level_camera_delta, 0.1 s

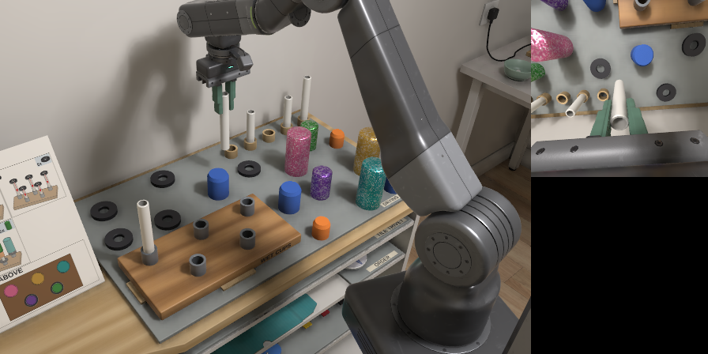R -72 641 1076, 0 100 1, -78 1 -63, 20. Base. Camera 839, 2 62 79, 100 -3 0

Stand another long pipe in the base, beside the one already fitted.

R492493444499500500481 B500500500
